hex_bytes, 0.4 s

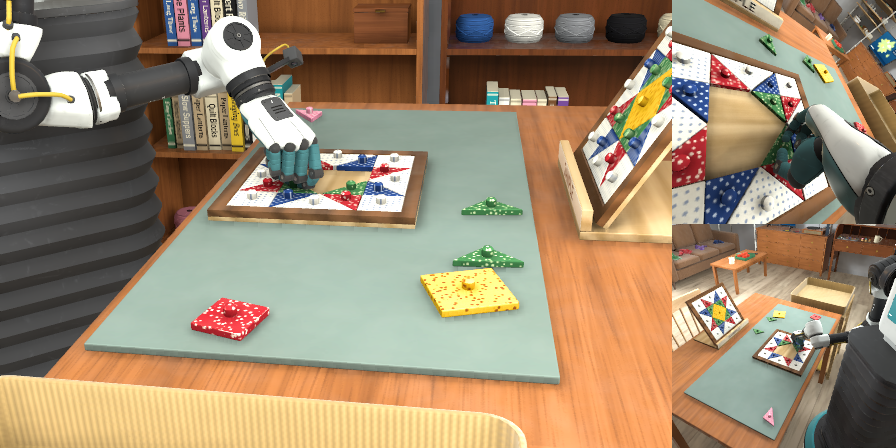R -70 394 1057, 1 100 0, 70 0 -71, 3, tips 17 32 107, 19 57 108, 7 44 64, -10 42 57, -22 42 52. Base. Camera 414, -1 39 92, 100 3 0

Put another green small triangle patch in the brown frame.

7F9800802800800800EA38077B98167F487381A800800800800800800800800800800800800
